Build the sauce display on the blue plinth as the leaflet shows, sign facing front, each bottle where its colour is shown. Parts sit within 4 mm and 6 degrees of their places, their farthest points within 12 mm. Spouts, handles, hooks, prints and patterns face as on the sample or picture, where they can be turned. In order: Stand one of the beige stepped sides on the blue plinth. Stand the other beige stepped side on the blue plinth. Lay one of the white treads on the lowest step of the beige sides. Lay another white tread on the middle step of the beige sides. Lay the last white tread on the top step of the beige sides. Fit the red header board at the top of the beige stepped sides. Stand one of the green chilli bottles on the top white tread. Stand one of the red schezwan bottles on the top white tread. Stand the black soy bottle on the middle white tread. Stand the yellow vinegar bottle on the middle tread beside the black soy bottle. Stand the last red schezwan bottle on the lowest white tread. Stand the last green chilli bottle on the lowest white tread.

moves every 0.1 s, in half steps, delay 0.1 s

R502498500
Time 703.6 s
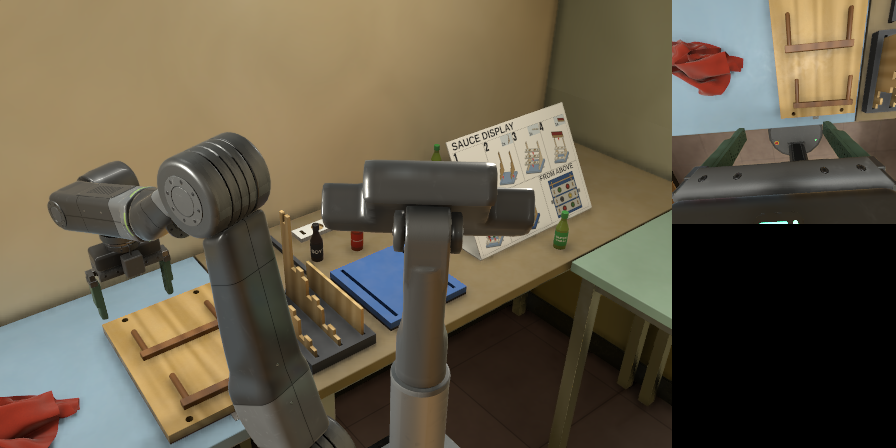C532 R405683489500600500583500556110e462589424

R502494498
R502480498e500482500
R500464498e500464500
R500454500e500456500
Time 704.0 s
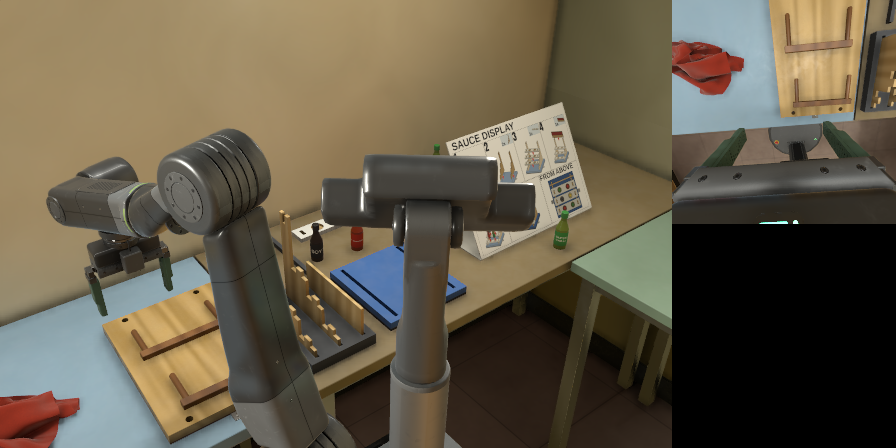C532 R405679489500600500583500556110e462586424

R502458500e500458500
R502466500e498462502
R502482498e498476502
R502496498
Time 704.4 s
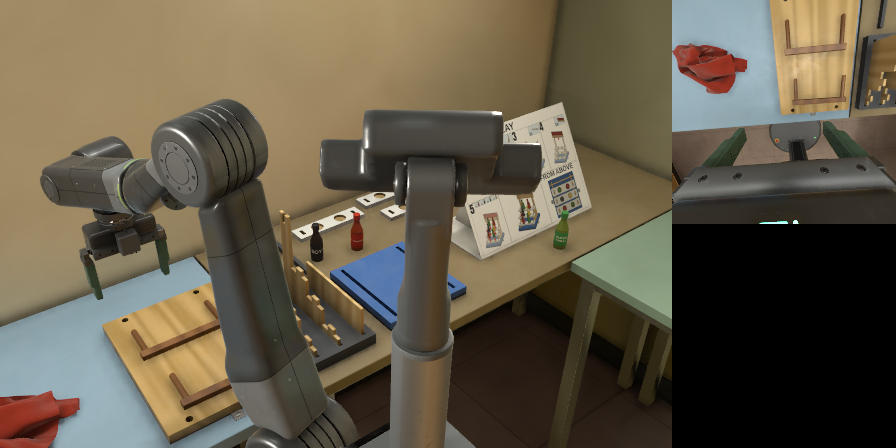C532 R405672489500600500583500556110e462578424

hold
hold
hold
hold
B501498500
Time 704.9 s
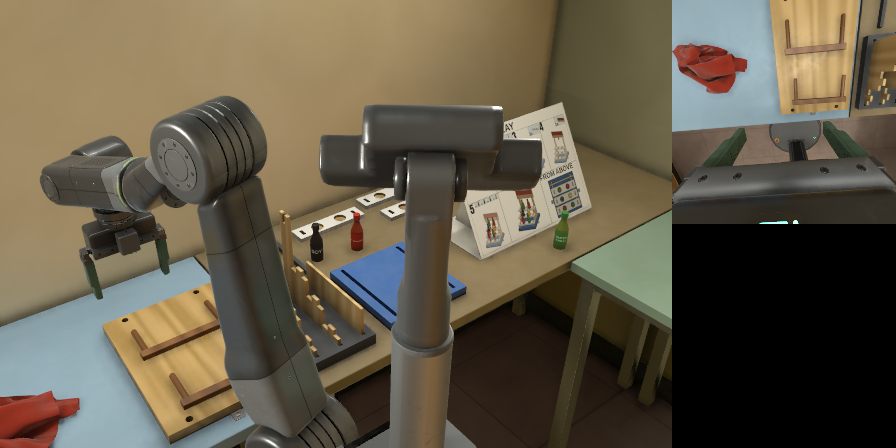C532 R405672489500600500583500556110e462578424

B502493500
B503486500
B505479500
B506473500
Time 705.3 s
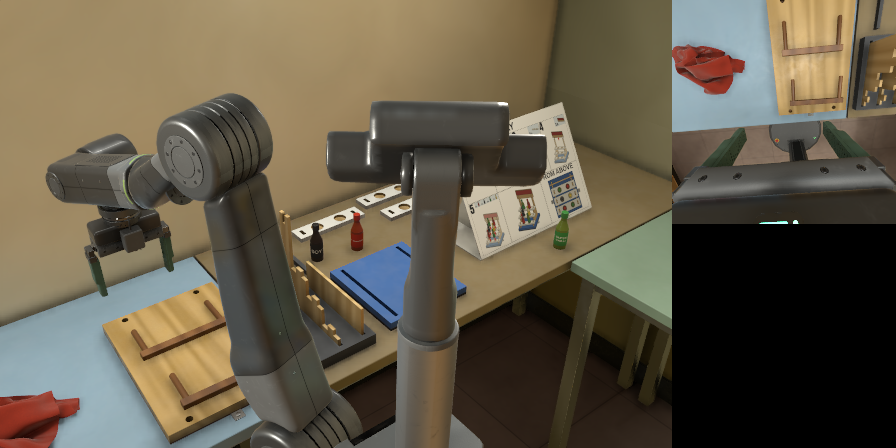C532 R409672492500600500583500556110e465578428

B508467500
B509462500
B511457500
B512452500
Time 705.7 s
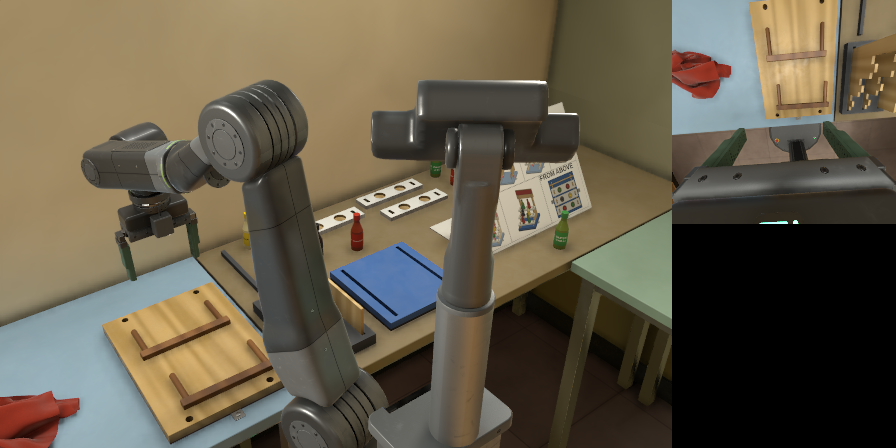C532 R419672503500600500583500556110e473578437

B513448500
B513444500
B514440500
B515436500
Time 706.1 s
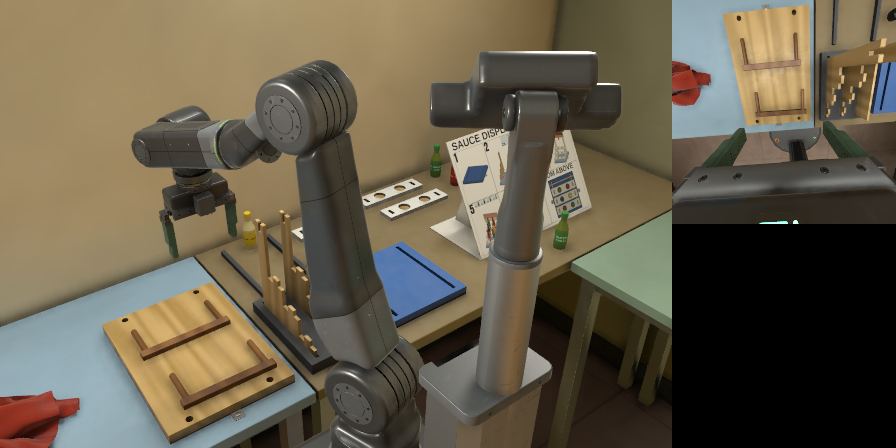C532 R434672521500600500583500556110e488578454

B516433500
B517432500
B517431499
B517430499
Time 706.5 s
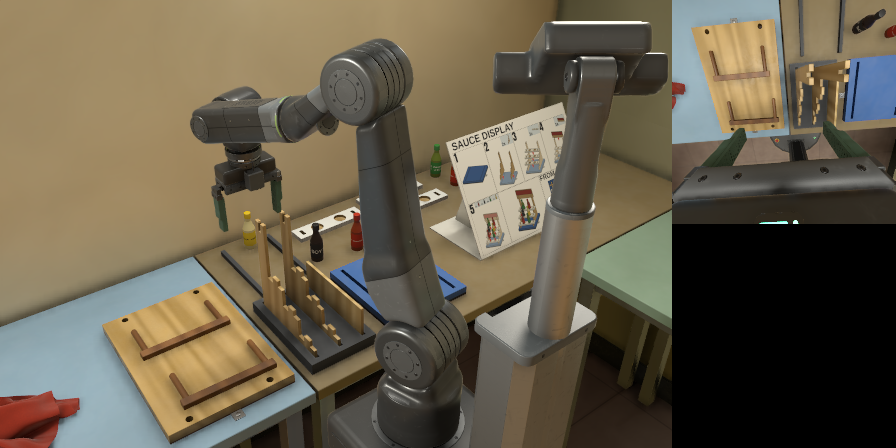C532 R457672546500600500583500556110e514578482

B517429500
B517429500
B517429500
B517431500
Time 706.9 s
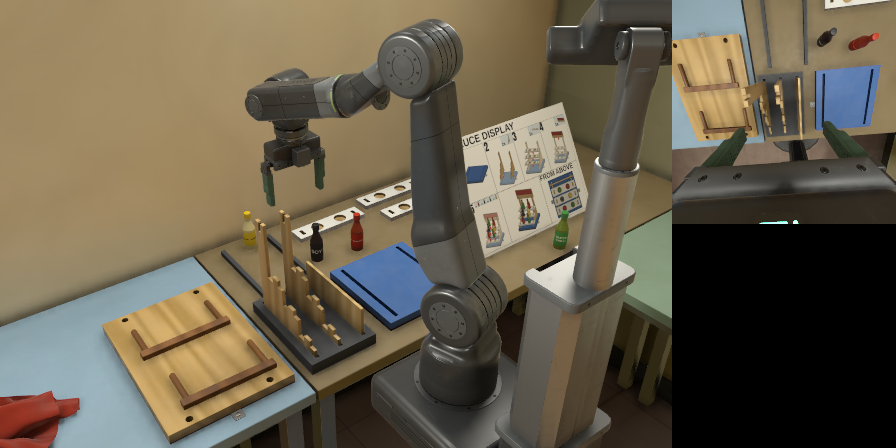C532 R476672567500600500583500556110e530578499

B516433500
B515436500
B515439500
B514442500
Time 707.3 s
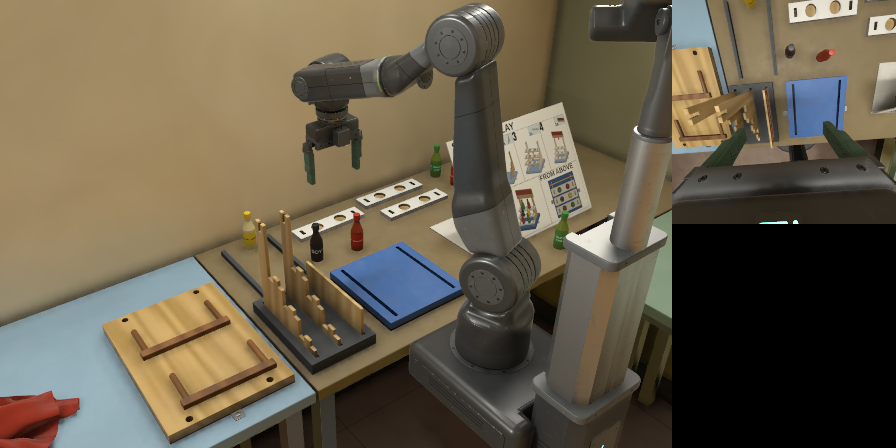C532 R499672591500600500583500556110e555578527

B513446500
B512450500
B511455500
B510460500
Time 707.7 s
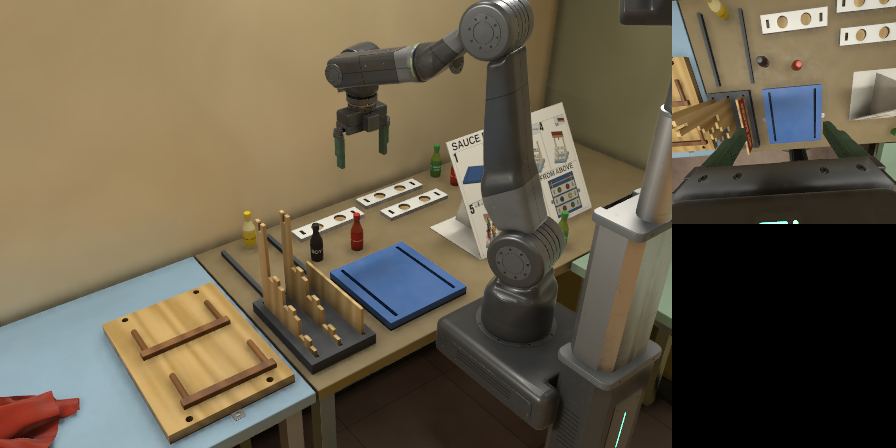C532 R514672608500600500583500556110e570578543

B508466500
B507471500
B505477500
B504483500
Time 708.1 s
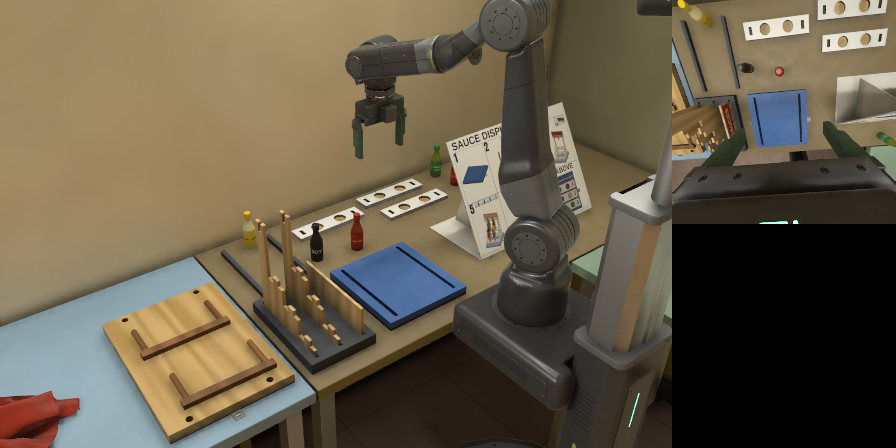C532 R523672618500600500583500556110e579578553

B503490500
hold
hold
hold
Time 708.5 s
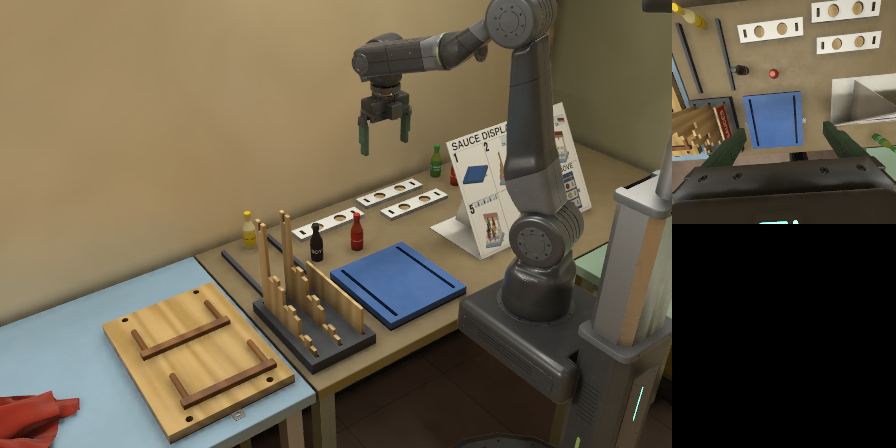C532 R525672620500600500583500556110e581578555

hold
hold
E502501
E518505
E547512
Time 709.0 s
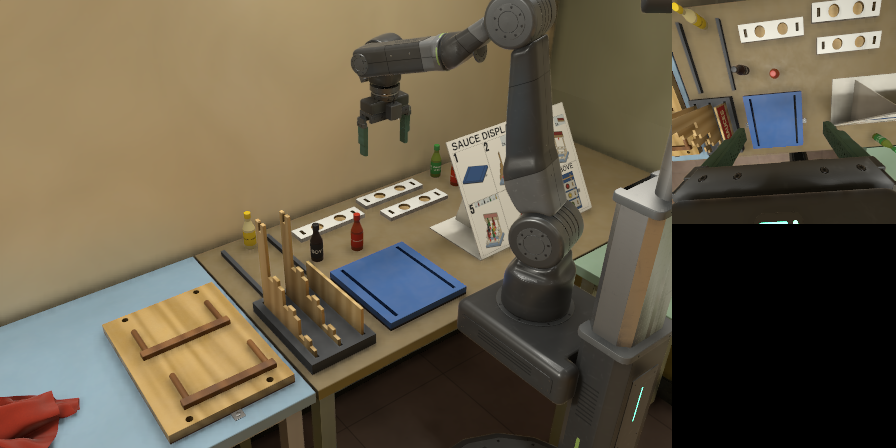C532 R525672620500600500583500556110e581578555

E581520
E609528
E624532
E622532
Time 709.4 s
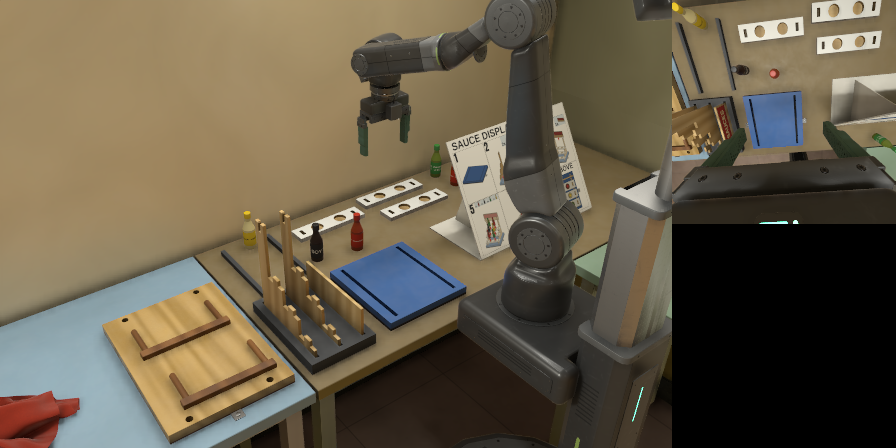C532 R525672620500600500583500556110e581578555

E604527
E571518
hold
hold
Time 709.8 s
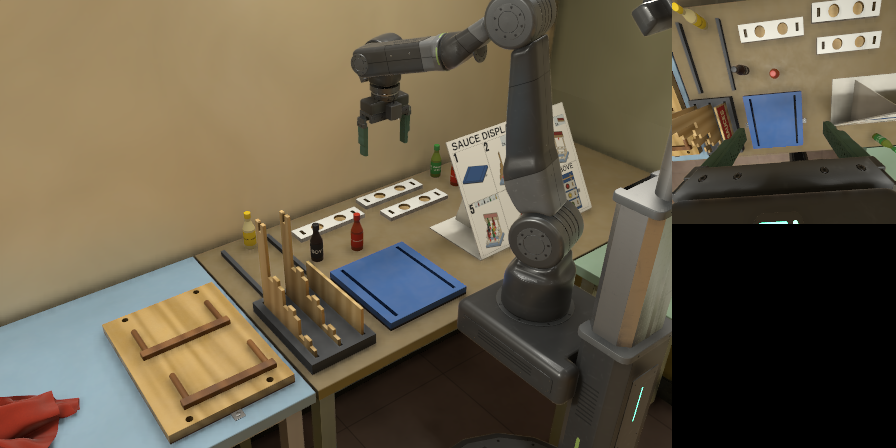C532 R525672620500600500583500556110e581578555

hold
hold
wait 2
R500500497
R493506486
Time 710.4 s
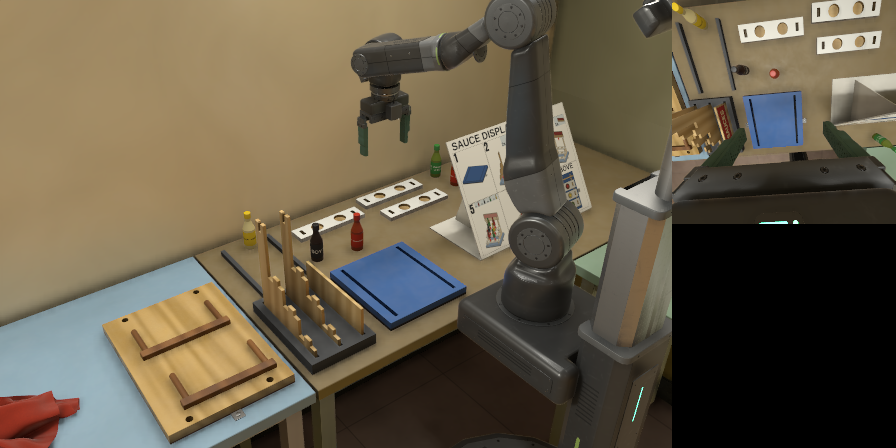C532 R525672620500600500583500556110e581578555

R483516470
R472528453
R462538437500500500484
R456546427
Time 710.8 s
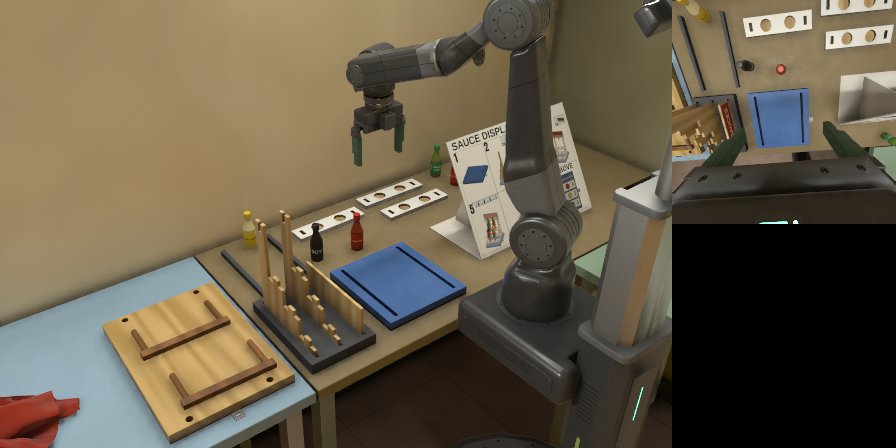C532 R518678610500600500583500556110e578578553

R455548423500500500466
R454550420
R453550419499500502472
R454548420
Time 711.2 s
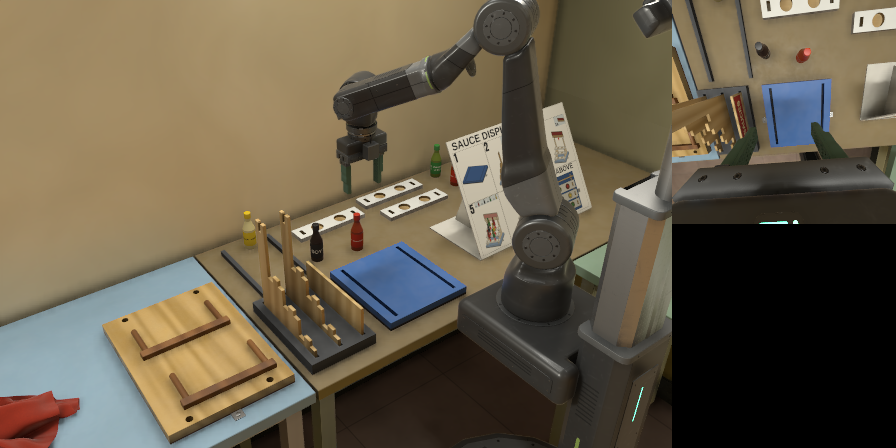C532 R509688595501600500583499556066e574579551

R456546419499500502483
R456546419
R454546418500500500494
R453546419
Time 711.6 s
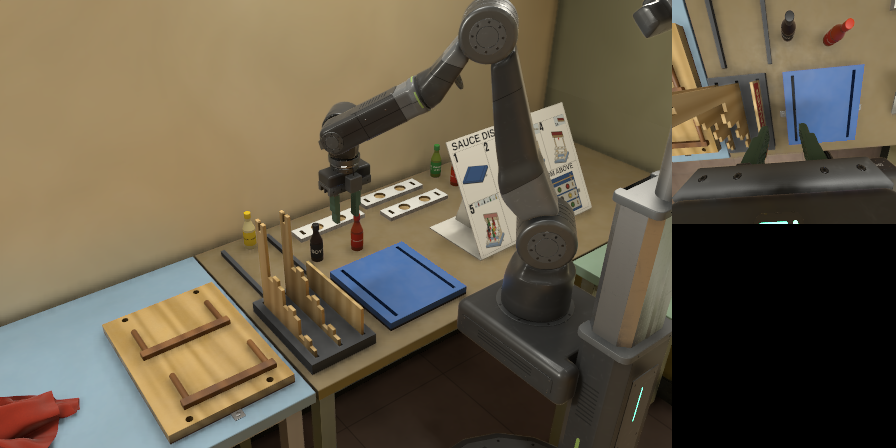C532 R499698578500600500583499556036e565581548

R452546421
R452546423
R452550426
R456556434
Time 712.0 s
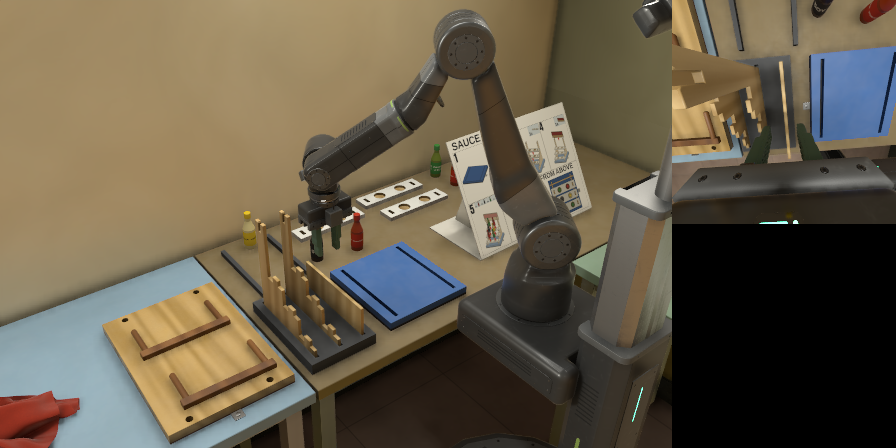C532 R487710559501600501583499556036e551588540

R462562445
R475558464
R490548484
R499526494
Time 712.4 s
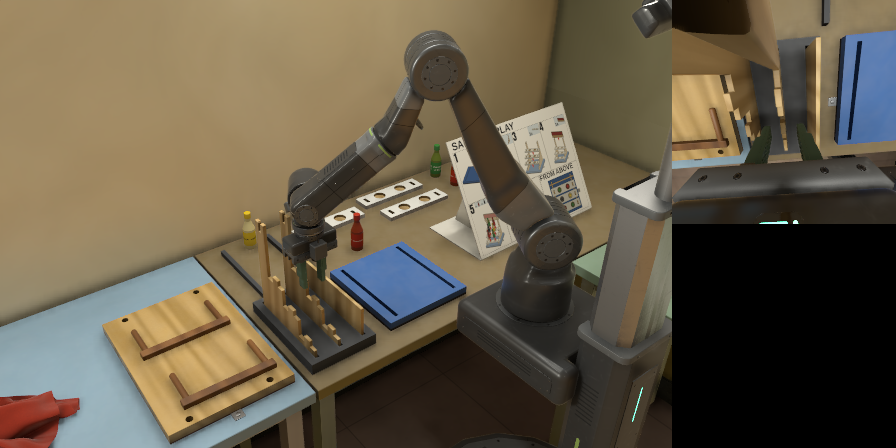C532 R481722550501600500583499556036e541593537

R501508498
hold
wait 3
R504498501
R504496501
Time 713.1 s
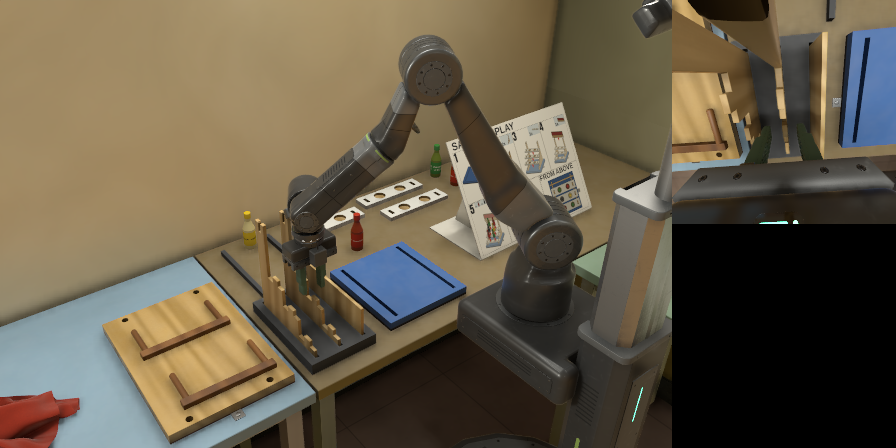C532 R480724550501600500583499556036e539595536

hold
hold
hold
R502522501
R502544501
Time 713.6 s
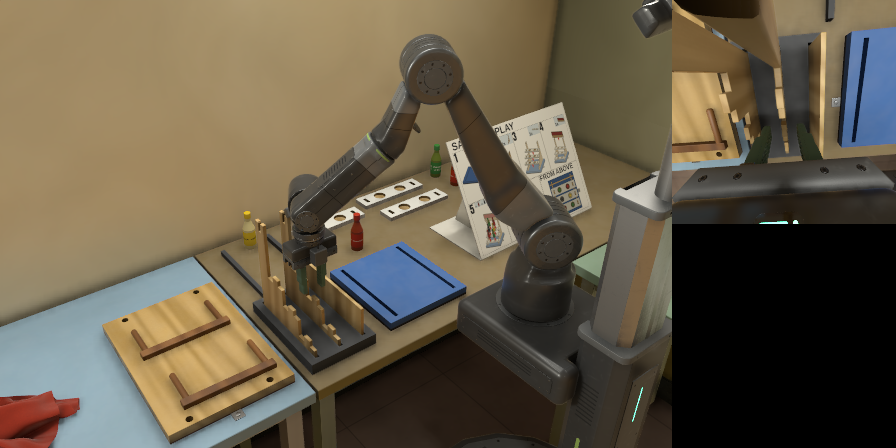C532 R481724550501600500583499556036e539595536

R503552500
R503548500500500503485
R500540500
R500530500
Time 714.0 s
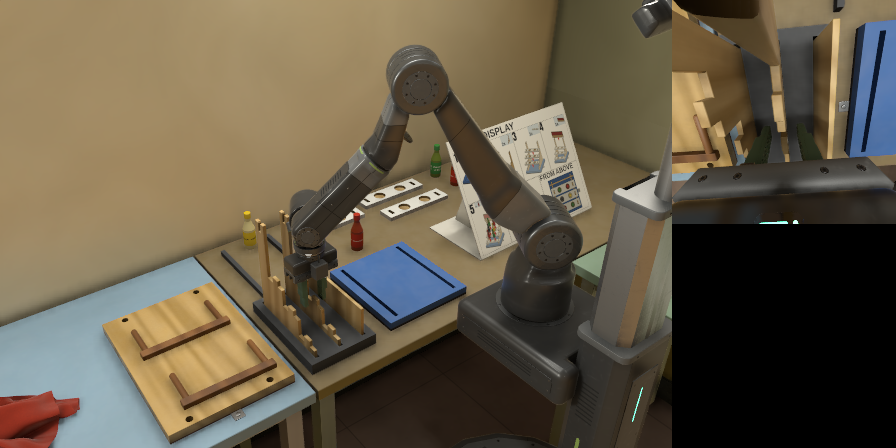C532 R481734550500600500583500556036e533600536

R503514500
hold
R503498500
R502498501500500500479
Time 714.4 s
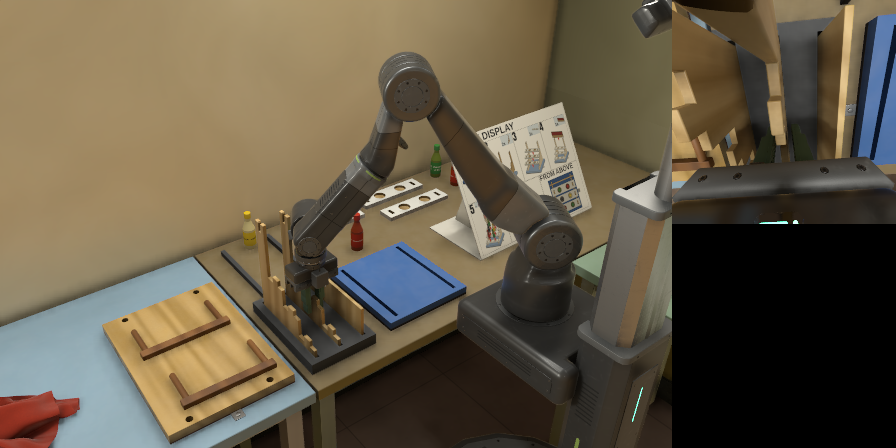C532 R481738550500600500583500556021e530602536

hold
hold
hold
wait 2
R503470500
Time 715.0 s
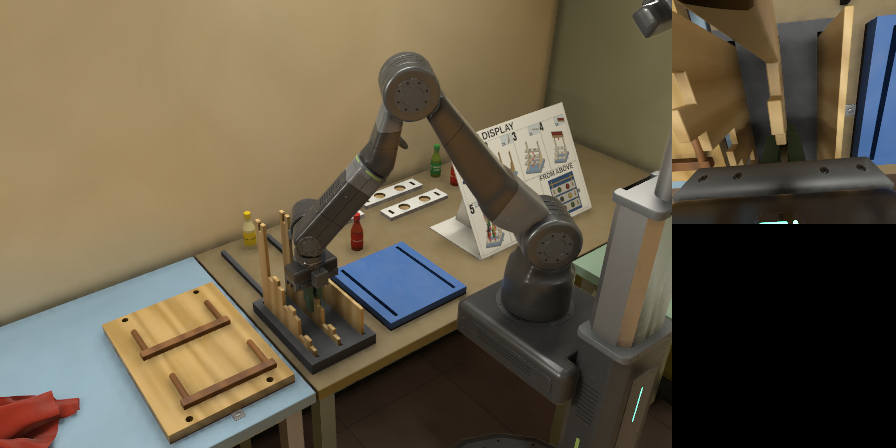C532 R481738550500600500583500556008e530602536

R503438500
R506412505
R511402512
R523404522
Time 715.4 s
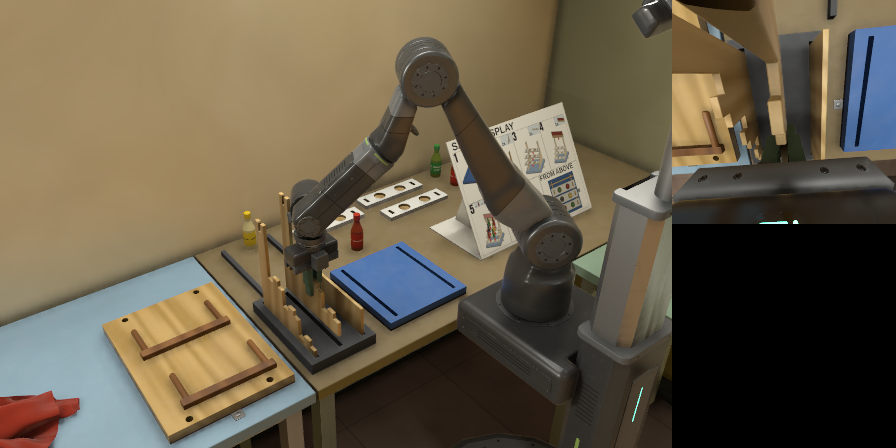C532 R481724551500600500583500556008e537596536

R537416534
R551436548
R564454558
R574476561
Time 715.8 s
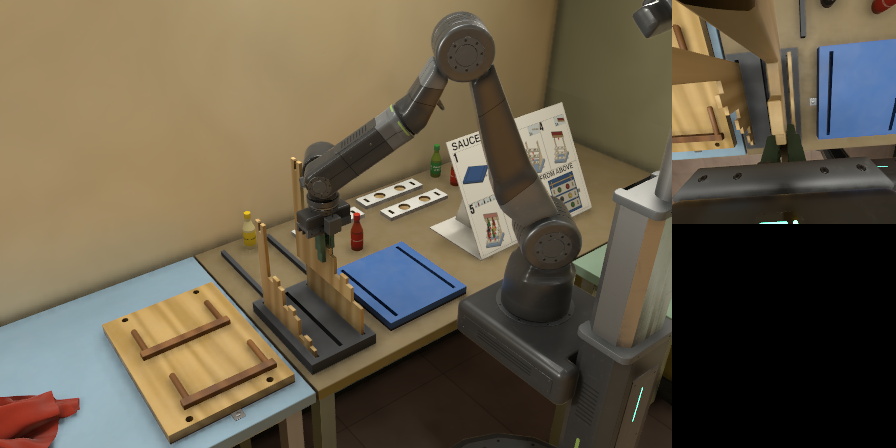C532 R492707561499600500583501556008e556585541

R582496561498500499500
R588512557
R589522556
R589528556500500497500
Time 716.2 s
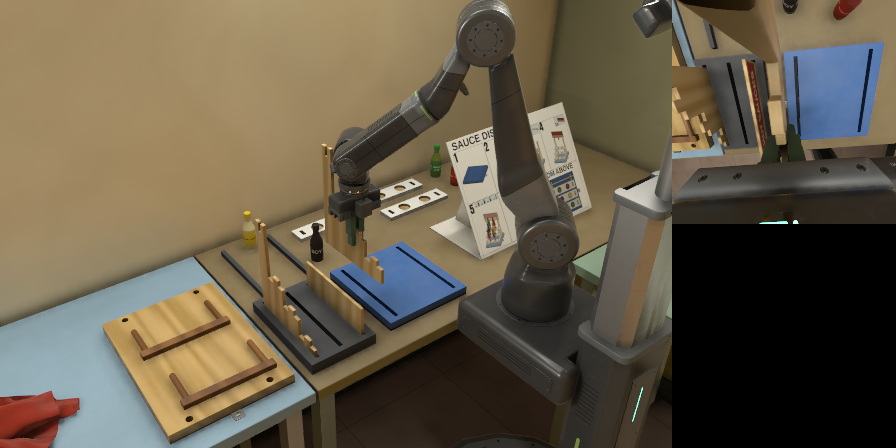C532 R510709574500600499583501556008e565581546

R586528556
R586530556498500499500
R587530555
R587534555500500497500
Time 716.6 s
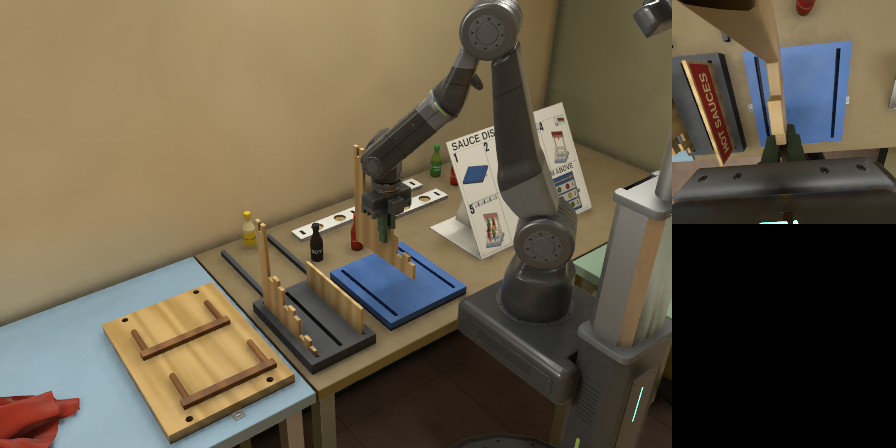C532 R526715584501600497583501556008e567581551

R585536555
R579540552498500499500
R572542547
R556542536
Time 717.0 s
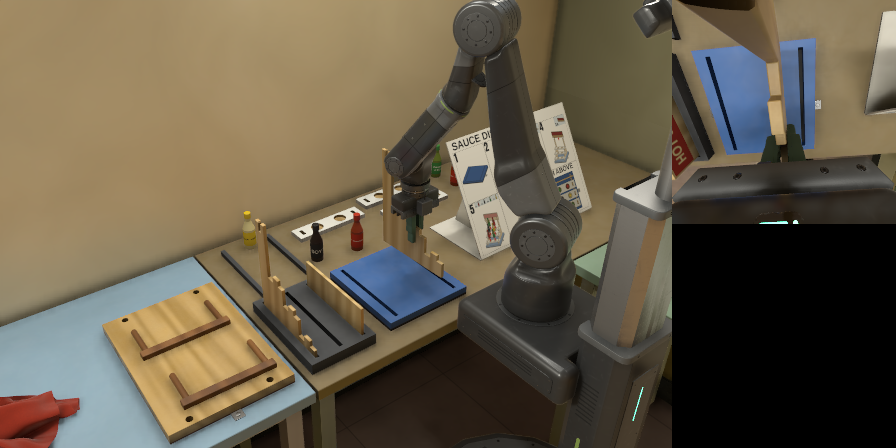C532 R546725597502600495583501556008e567584564

R538538524501500498500
R519522511
hold
hold
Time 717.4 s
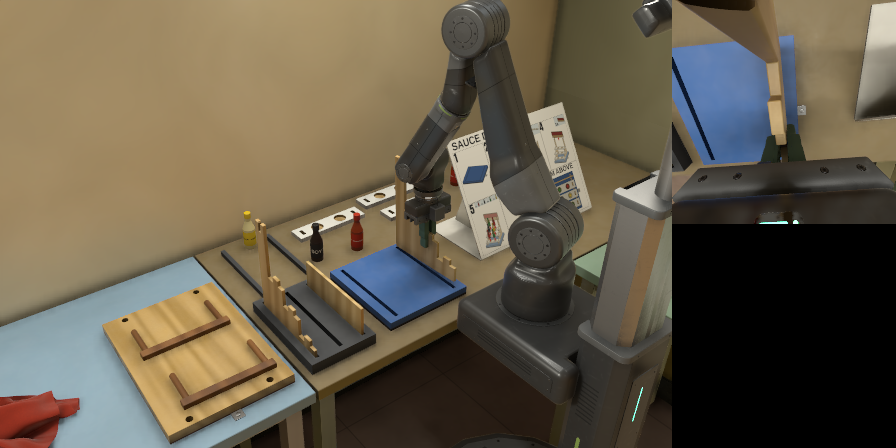C532 R551730600503600496583500556008e564586570

hold
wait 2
R498500499
hold
hold
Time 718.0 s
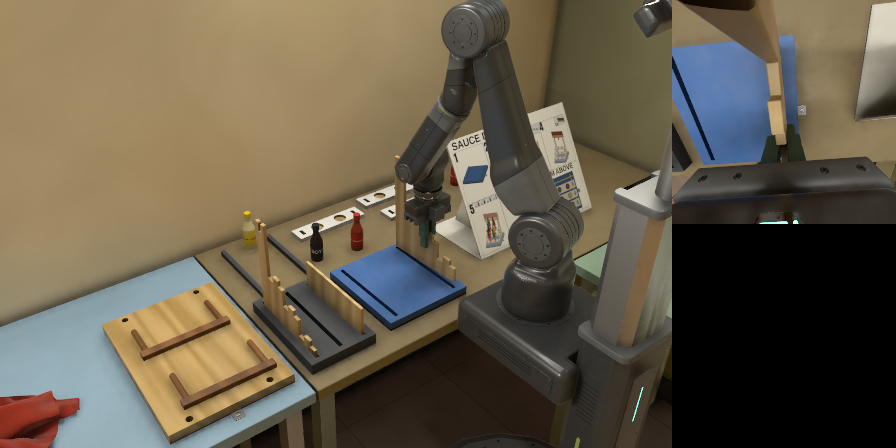C532 R551730600503600496583500556008e564586570

hold
R501502498
R503508497
R501510498
R500510500
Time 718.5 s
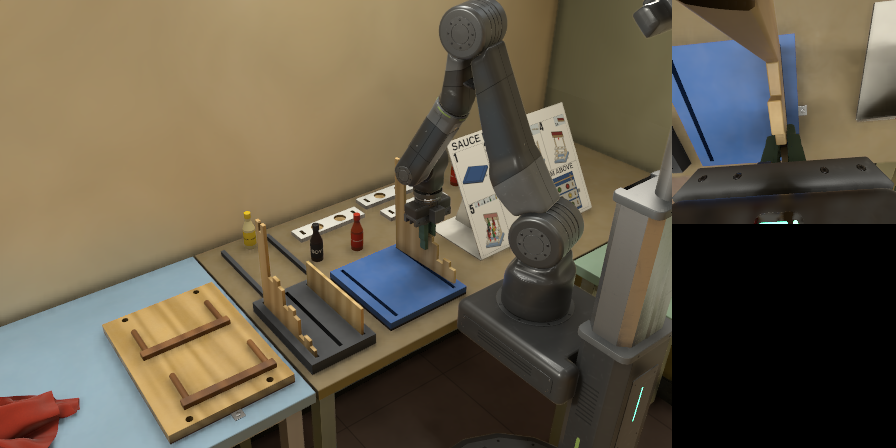C532 R551732600503600496583500556008e563587570

R500508503
R499508504
R497510503
R497510503
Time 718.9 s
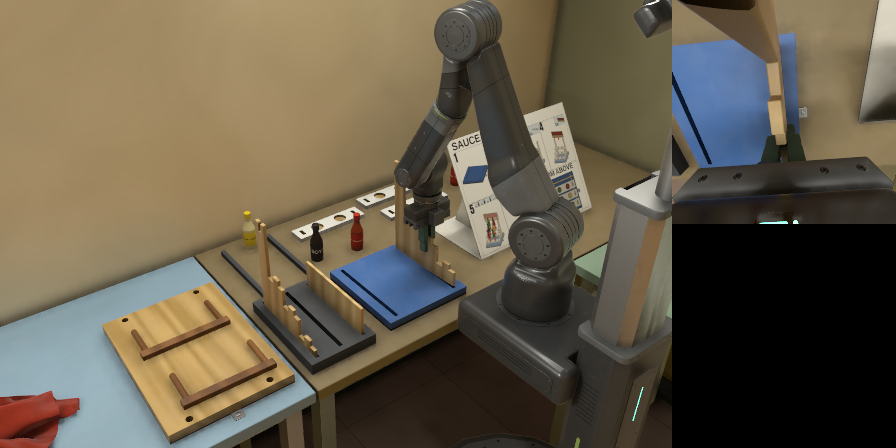C532 R550734600503600495583500556008e561588572

R499512502503498503500
R501512498506500505500
R503512497506500505500
R504510495506500505500
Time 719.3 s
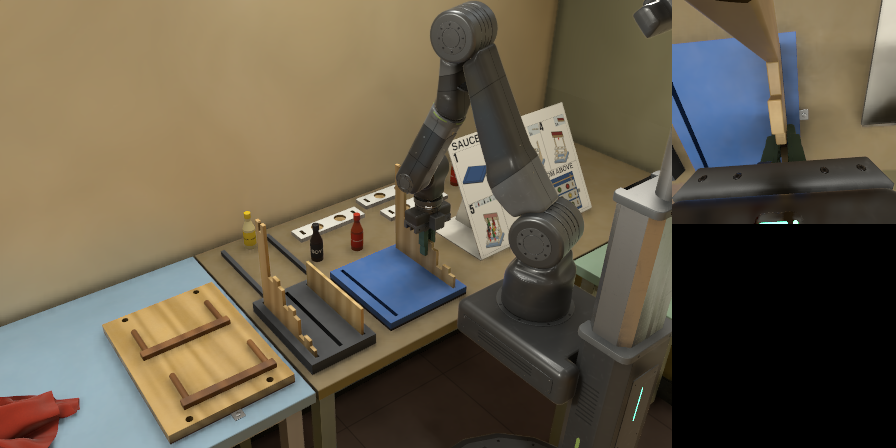C532 R551736600501600498583500556008e559590573

R504510495
R503510497
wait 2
R501504498498500499522
R501502498
R501500498
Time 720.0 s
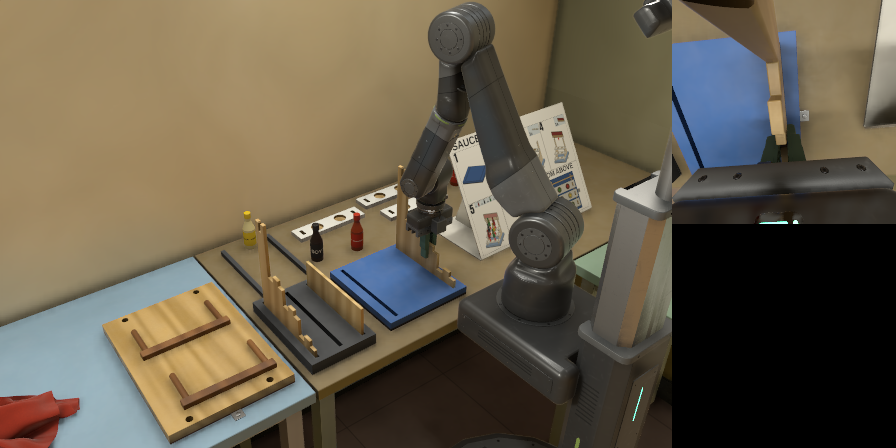C532 R551737599499600500583501556008e558590573

hold
hold
hold
hold
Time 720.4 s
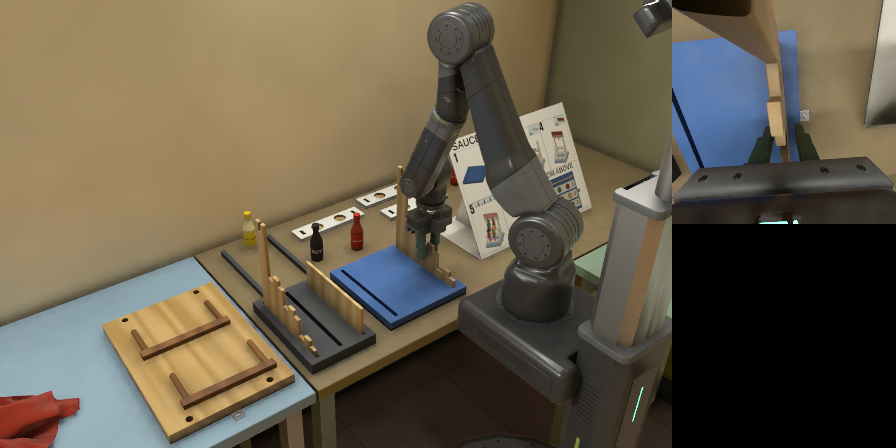C532 R551738599500600499583501556030e558590573

hold
R501472498
R501444498
R498426496
R492424491
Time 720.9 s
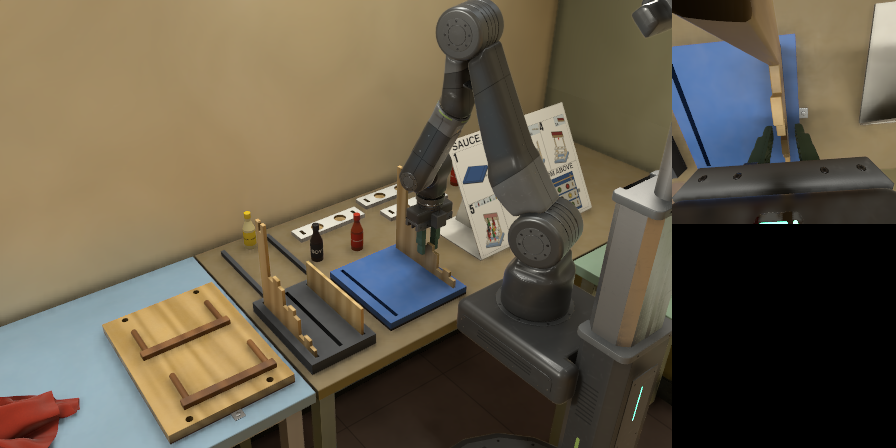C532 R551732599500600499583501556030e563586569

R477434478
R460450467
R440466453
R426476441500500500503
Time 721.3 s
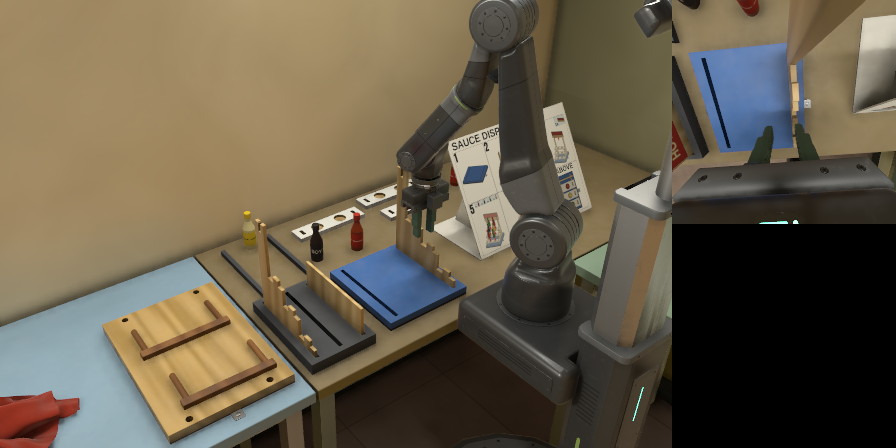C532 R546718595500600500583500556030e574580557

R420486433
R419494432
R417498431
R416500432
